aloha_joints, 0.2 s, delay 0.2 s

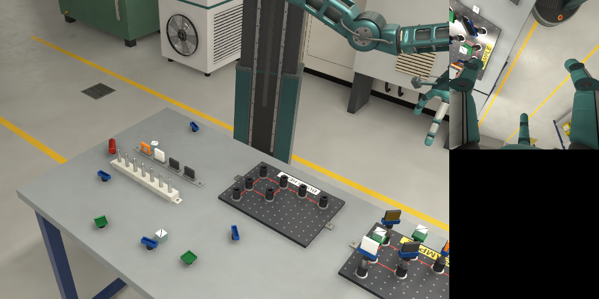R joints -79 59 49 -42 -110 -94, 259 535 1133, 0 0 -100, -94 35 0, 148, tips 0 -84 153, 73 42 153, -73 42 153. Torso joints 832. Base. Camera 1383 284 1768, -78 -23 -59, -30 95 2
[-1.377, 1.023, 0.857, -0.739, -1.913, -1.649, 1.00, 0.000, -0.084, 0.153, 0.073, 0.042, 0.153, -0.073, 0.042, 0.153, 0.832, 0.000, 0.000, 0.000]

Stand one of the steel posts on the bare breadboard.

[-1.374, 1.026, 0.852, -0.736, -1.909, -1.649, 1.00, 0.000, -0.084, 0.153, 0.073, 0.042, 0.153, -0.073, 0.042, 0.153, 0.832, 0.010, -0.001, -0.222]
